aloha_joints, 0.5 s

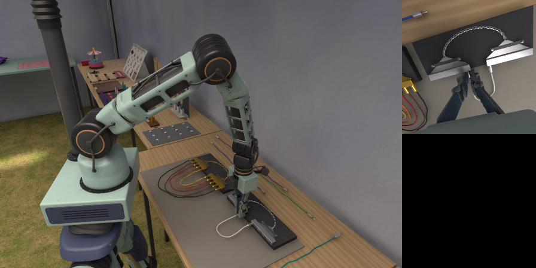R joints 7 53 23 113 -49 25 30, 456 89 42, 0 0 -100, 39 -92 0, 8. Torso joints 446. Base. Camera 254 -689 791, 7 88 -47, 100 -8 -1
[0.128, 0.926, 0.398, 1.964, -0.848, 0.430, 0.522, 0.06, 0.446, 0.000, 0.000, 0.000]

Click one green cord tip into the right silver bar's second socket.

[0.141, 0.909, 0.414, 1.973, -0.834, 0.447, 0.509, 0.17, 0.446, 0.000, 0.000, 0.000]
